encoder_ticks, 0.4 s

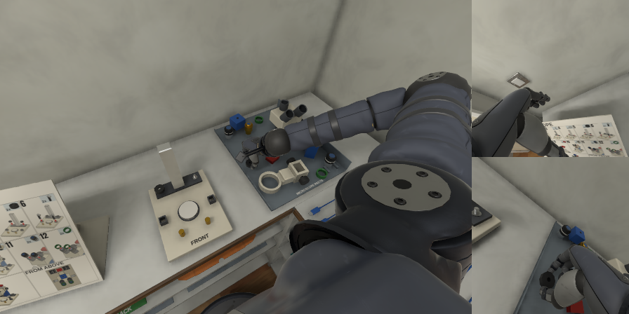R joints 66 82 -104 119 22 -46 85, 435 -391 46, 0 0 -100, 97 -23 0, 14, tips 15 26 124, 15 66 126, 6 44 67, -10 40 59, -21 40 53. L joints 103 47 -70 104 75 -96 54, 550 200 443, 0 0 -100, -100 0 0, 96, tips 15 12 123, 21 -106 124, 4 -106 125, -13 -107 122, -28 -104 102. Torso joints 737. Base. Head -40 50. Camera 109 -50 643, 49 -41 -77, -64 -76 0
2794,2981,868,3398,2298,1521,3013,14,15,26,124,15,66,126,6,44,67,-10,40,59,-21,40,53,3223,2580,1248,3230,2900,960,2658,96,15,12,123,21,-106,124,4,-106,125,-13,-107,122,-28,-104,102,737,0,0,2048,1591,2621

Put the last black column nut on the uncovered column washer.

2806,2994,878,3413,2324,1511,2988,0,17,46,119,18,48,120,6,44,63,-11,42,57,-21,41,51,3223,2580,1248,3230,2900,960,2658,96,15,12,123,21,-106,124,4,-106,125,-13,-107,122,-28,-104,102,737,0,0,2048,1592,2620
